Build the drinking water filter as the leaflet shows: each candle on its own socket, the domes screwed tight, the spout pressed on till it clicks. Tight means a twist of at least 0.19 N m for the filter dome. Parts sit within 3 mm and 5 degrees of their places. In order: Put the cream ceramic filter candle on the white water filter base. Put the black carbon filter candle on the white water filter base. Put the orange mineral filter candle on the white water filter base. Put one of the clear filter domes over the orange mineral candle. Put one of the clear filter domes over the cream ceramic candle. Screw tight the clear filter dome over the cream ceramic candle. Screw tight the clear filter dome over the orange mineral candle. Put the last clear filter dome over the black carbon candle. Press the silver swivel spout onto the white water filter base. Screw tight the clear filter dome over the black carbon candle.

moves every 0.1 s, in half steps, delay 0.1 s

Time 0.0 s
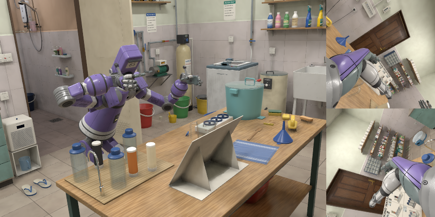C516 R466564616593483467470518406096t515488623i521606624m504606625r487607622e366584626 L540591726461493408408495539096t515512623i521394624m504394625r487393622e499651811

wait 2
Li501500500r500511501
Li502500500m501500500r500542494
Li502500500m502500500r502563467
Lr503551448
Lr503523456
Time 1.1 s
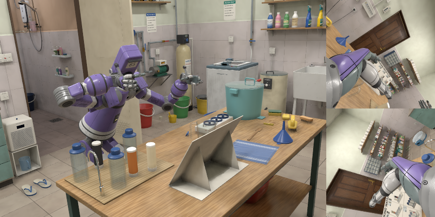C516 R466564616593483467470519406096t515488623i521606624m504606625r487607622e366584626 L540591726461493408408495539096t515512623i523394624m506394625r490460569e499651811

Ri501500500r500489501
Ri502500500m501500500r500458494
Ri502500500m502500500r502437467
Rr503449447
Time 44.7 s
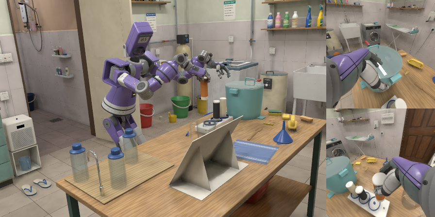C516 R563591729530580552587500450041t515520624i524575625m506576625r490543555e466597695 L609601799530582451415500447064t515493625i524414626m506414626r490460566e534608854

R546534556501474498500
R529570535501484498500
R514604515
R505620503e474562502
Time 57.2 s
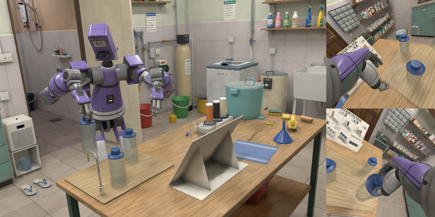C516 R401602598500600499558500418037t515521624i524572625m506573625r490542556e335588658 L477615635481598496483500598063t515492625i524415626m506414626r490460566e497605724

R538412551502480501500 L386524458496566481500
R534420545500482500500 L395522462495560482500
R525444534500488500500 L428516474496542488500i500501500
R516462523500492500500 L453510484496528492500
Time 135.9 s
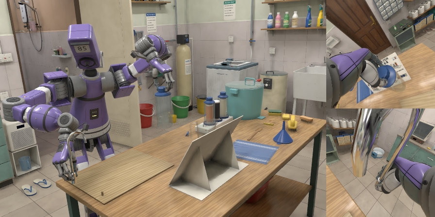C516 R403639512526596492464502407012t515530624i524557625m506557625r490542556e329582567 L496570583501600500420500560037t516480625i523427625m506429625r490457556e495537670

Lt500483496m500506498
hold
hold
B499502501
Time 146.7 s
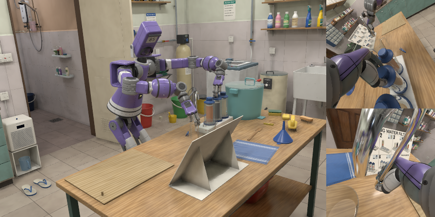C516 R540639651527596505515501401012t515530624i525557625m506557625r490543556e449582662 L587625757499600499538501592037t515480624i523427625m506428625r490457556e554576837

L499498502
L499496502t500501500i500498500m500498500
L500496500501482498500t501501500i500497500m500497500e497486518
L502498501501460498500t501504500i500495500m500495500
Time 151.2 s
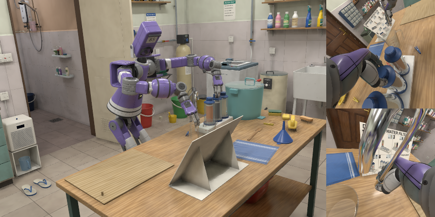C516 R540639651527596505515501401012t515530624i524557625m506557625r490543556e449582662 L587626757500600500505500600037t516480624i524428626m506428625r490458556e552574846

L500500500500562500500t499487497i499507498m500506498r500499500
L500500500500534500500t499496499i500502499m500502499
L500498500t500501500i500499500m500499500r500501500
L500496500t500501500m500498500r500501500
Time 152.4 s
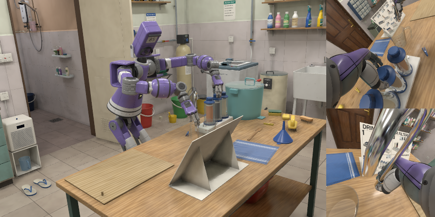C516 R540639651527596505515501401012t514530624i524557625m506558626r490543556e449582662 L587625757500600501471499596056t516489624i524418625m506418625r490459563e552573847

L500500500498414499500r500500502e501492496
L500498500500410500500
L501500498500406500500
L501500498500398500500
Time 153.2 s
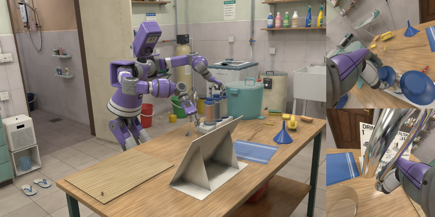C516 R540639651527596505515501401012t514530624i524557625m506558626r490543556e449582662 L587625757500600499401500488057t515489624i524418625m506418625r490460566e554569833

L500500500503412499500
L497502501502434501500t500492500i499504500m500504500r500500498e497500434
L497502501502464501500t499497500i500504500m500504500r500500501
L500500500502486501500t499496500i500505500m500505500r500500501
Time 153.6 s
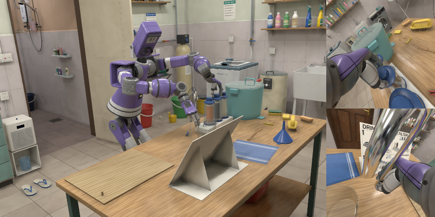C516 R540639651527596505515501401012t514530624i524557625m506558626r490543556e449582662 L587625757501600499423500437048t516484624i524421625m506421625r490460565e554568816

L500504500t500496500i500505500m500505500r500500501
L500504500t500496500i500505500m500505500
Lt500496500i500505500m500505500
Lt500501500i500505500m500501500
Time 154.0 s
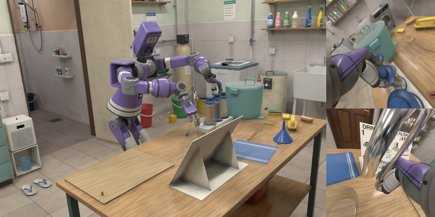C516 R540639651527596505515501401012t514530624i524557625m506558626r490543556e449582662 L587626757500600500425500434040t515481625i524427625m506426626r490460566e554568814

Rt503517495m500493497 Lt500497499i500501499m500502499
Lt501490498i499503499m500504498r500500498
L498500499500502500500t501486498i499504499m500506498r500500497
L500500500500520500500i499505499r500500497
L500500500500542500500i499506499m500506499r500500497e501488537
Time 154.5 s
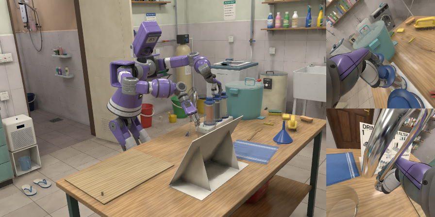C516 R540639651527596505515501401012t515530624i524557625m507558626r490543556e449582662 L587626757500600500423500436038t515480624i524427625m506427625r490460564e554568814

L500500500500568500500r500500497
L500500500500592500500r500500497
L500500500500604500500t500486497i500507499m500507498r500500497e496498594
L502500501499606502500t500485497i500508499m500508498r500499497
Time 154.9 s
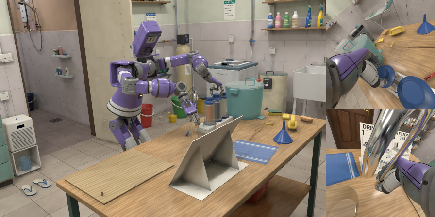C516 R540639651527596505515501401012t515530624i524557625m507558626r490543556e449582663 L587626757500600501401500486037t516480624i523428625m506427625r490460560e555566826

L500502500499606502500t500483496
L500502500497604501500r500499498e485512575
L500500500497598501500r500499498
L502500501497588501500
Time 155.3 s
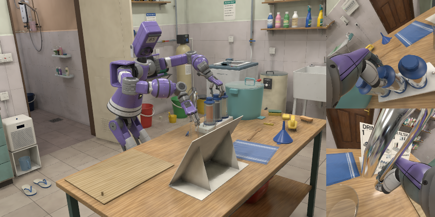C516 R540639651527596505515501401012t515530624i524557625m507558626r490543556e449582662 L587626757500600501419500559037t515480624i524428625m506427625r490458557e552568844

L502502501499584502500
L502502501499580502500
L503500499500582500500
L501500498500586500500e510548471
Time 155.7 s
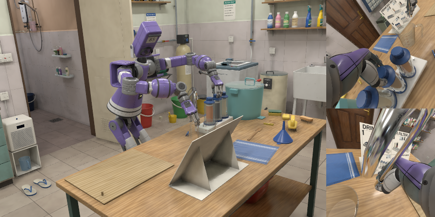C516 R540639651527596505515501401012t515530624i524557625m507558626r490543556e449582662 L587626757500600500461500592037t516479624i524428625m506427625r490458556e551571849

L501502498501594503500
L500502500499586504500
L500502500499568502500t499485497r500499500
Rt503517495i498491497m499492497 L500500500500540500500t499493499i499503499m500503499
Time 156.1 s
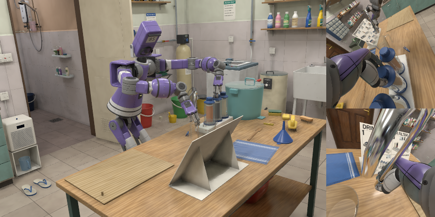C516 R540639651527596505515501401012t515530624i524557625m507558626r490543556e449582663 L587626757500600500530500595037t516479624i524428625m506428625r490458556e553579840

L500498500502516501500t500501500i500499500m500499500r500501500
Lt500501500i500499500r500501500
L500496500t500502500i500499500m500499500
L500496500500484500500t500502500i500498500m500498500
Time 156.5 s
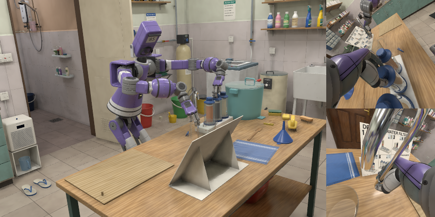C516 R540639651527596505515501401012t516531624i524558626m506557626r490543556e449582663 L587626757500600500541500591040t517481624i524426626m506426625r490458556e554580835

L500496500500464500500t500504500i500496500m500496500
L499500502500438500500t499507500i500492500m500492500r500501504
L500500500500418500500r500502506
L498500499499410502500r500502506e486472551
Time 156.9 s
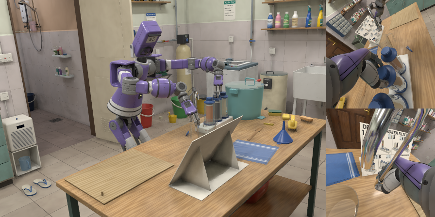C516 R540639651527596505515501401012t516531624i524558626m506557626r490543556e449582663 L587626757501600500517499599048t516485624i524422626m506422626r490458557e553579841

L498500499499408502500t499501500i499499500r500500506
L497500501499410502500r500500504
L498498499498408499500
L500502500500404500500r500500501
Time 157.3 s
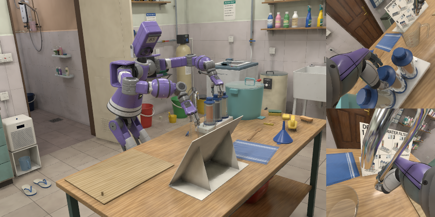C516 R540639651527596505515501401012t516531624i524558626m506557626r490543556e449582662 L587626758500600500446499584056t515489624i524418626m506417625r490460565e551574849

L501500498500402500500r500500501
L501500498500398500500
L501500498501394498500
L500502500503394499500
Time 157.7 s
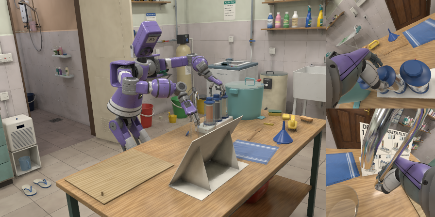C516 R540639651527596505515501401012t516531624i524558626m506557626r490543556e449582662 L587625757500600499404500527056t515489624i523418626m506417625r490460566e553572842

L500502500502392501500e510498405
L500500500502398501500t500498500i500502500m500503500
L498500499503414499500t500497500i500501500m500502500e498488418
L497502501502436501500t500492499i500504499m500504499r500500498e495478436
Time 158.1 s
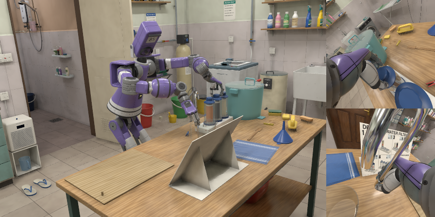C516 R540639651527596505515501401012t516531624i524558626m506557626r490543556e449582662 L587625757500600499411500454054t515488624i523419626m506419626r490460566e555572823

L499500502502462501500t500496500i500504500m500504500r499500500
L499502502t500496500i500505500m500505500r500500501e497484483
Rt501516495m499493496 L500504500t500497500i500504500m500505500r500500501e497484493
Li500505500m500505500e498486496
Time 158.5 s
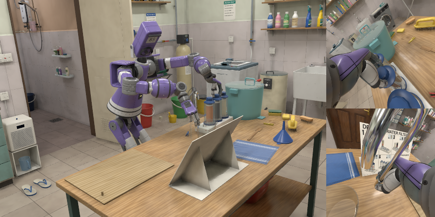C516 R540639651527596505515501401012t516531624i524558626m506557626r490543556e449582662 L587626757500600500424500434044t515483624i523424625m506424625r490460566e554569815

Lt500501500i500505500m500505500
Li500504500m500500501
Lt500499500i501500500m500501500
Lt500492499i500502499m500504498r500500499
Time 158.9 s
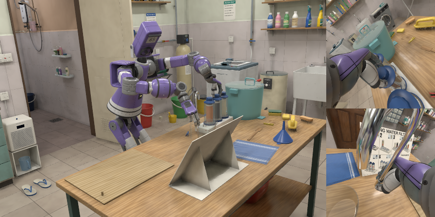C516 R540639651527596505515501401012t515531624i524558626m505557625r490543556e449582662 L587626757500600500424500435041t515483624i524428625m506426626r490460566e554567814

L498502499500502500500t501485498i499506499m500507498r500500497
L498502499500518500500t501479496i499510498m500511497
L500500500500542500500t501479495i499511498m500512496r500500497
L500500500500570500500t501478495i499512498m499513496r500500497
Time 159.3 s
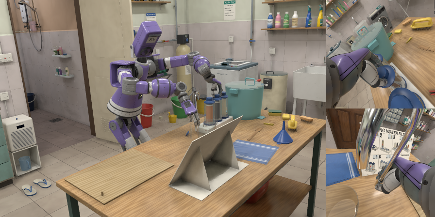C516 R540639651527596505515501401012t515531624i524558626m505557625r490543556e449582662 L587626757500600500421500439037t516480624i524428625m506427625r490460564e554567815

L500502500500592500500e499492582
L499502502500602500500r500500497
L499502502500604500500r500499497e490500592
L499502502500606500500
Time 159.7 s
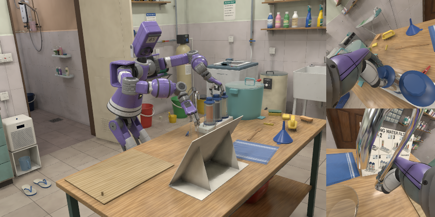C516 R540639651527596506515501401012t515531624i524558626m505557625r490543556e449582662 L587626757500600500400500505036t516480624i524429625m505428625r490460560e554566831

Rt500516495 L499502502499604502500r500499498
L501502503499598502500
L502502501497590501500i499512497r500499498e489510541
L502502501497586501500
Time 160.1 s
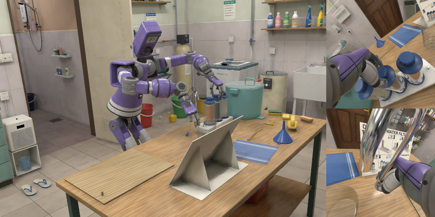C516 R540639651527596505515501401012t514531624i524557626m505557625r490543556e449582662 L587626757500600501430500571036t516480624i524428625m505428625r490459557e551568846

L502502501499580502500
L502502501500582500500
L502502501500588500500e512554472
L502502501500596500500t499477494r500499499
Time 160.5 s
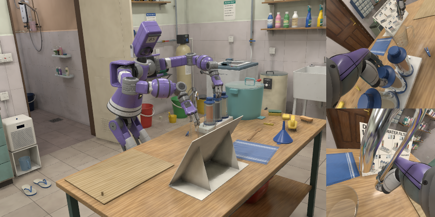C516 R540639651527596505515501401012t514531624i524557626m505557625r490543556e449582662 L587626757501600500483500599036t516480624i524429625m505428625r490458556e551572848

L502502501499586502500
L502502501501568503500t499480495i498510498m501510497r500499500
L502500501501542503500t499491498i499505499m500505499
Lt500501500i500499500m499500500r500501501
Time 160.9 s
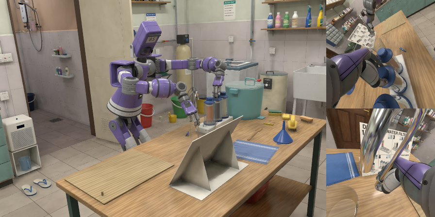C516 R540639651527596505515501401012t514531624i524557626m505557625r490543556e449582663 L587626757500600500538500592037t516480624i524429625m506428625r490457556e554580837

L502498501t500501500m499499500r500501500
L502496501t500501500i500498500m500498500
L501496498500484500500t500502500i500498500m500498500
L500498500500464500500t500504500i500497500m500497500
